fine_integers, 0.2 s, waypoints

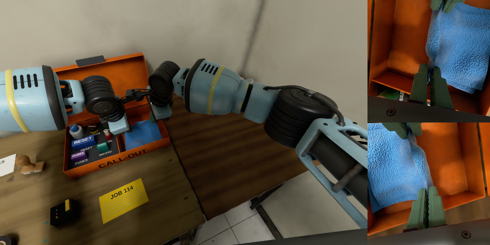R 610 63 863, 20 29 -94, 92 28 28, 3. L 579 151 860, 31 -5 -95, -92 -28 -29, 6. Base. Head -6 49. Camera 192 -8 1307, 66 -7 -75, -10 -100 0
60959,6326,86320,-17882,-25108,-5643,324,57891,15078,86012,-23586,17873,-4176,640,0,0,0,-995,8495

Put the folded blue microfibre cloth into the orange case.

62278,6694,85516,-17912,-25211,-5911,354,59140,15552,85200,-23434,17778,-4298,616,-5,-7,-3,-1000,8494
